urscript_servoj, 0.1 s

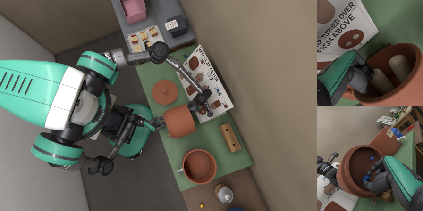R joints 32 12 -97 87 109 80 12, 385 128 99, 67 74 -1, 74 -66 11, 9, tips 15 30 125, 15 64 125, 6 44 74, -9 41 66, -21 39 59. L joints 82 45 -96 67 104 -80 62, 493 226 105, -60 -57 -56, -41 -38 83, 0, tips 21 -44 80, 17 -50 125, 6 -43 74, -10 -40 66, -22 -39 60. Torso joints 279. Base. Camera 498 0 1191, -17 18 -97, 92 38 -9
servoj([0.5534, 0.2127, -1.6962, 1.5128, 1.9081, 1.3963, 0.2176]) # right
rq_move(232) # right
set_thumb([0.015, 0.030, 0.125]) # right
set_index([0.015, 0.064, 0.125]) # right
set_middle([0.006, 0.044, 0.074]) # right
set_ring([-0.009, 0.041, 0.066]) # right
set_little([-0.021, 0.039, 0.059]) # right
servoj([1.4232, 0.7795, -1.6685, 1.1719, 1.8231, -1.3950, 1.0902]) # left
rq_move(255) # left
set_thumb([0.021, -0.044, 0.080]) # left
set_index([0.017, -0.050, 0.125]) # left
set_middle([0.006, -0.043, 0.074]) # left
set_ring([-0.010, -0.040, 0.066]) # left
set_little([-0.022, -0.039, 0.060]) # left
set_torso([0.279])
set_base([0.000, 0.000, 0.0000])

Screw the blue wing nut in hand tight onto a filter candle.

servoj([0.5407, 0.2262, -1.6701, 1.5688, 1.9895, 1.3686, 0.2905]) # right
rq_move(234) # right
set_thumb([0.015, 0.031, 0.124]) # right
set_index([0.015, 0.062, 0.125]) # right
set_middle([0.006, 0.044, 0.073]) # right
servoj([1.4229, 0.7801, -1.6693, 1.1770, 1.8230, -1.3940, 1.0939]) # left
set_thumb([0.021, -0.045, 0.080]) # left
set_index([0.017, -0.053, 0.125]) # left
set_middle([0.006, -0.043, 0.075]) # left
set_little([-0.022, -0.038, 0.060]) # left
set_base([0.000, 0.000, -0.0001])
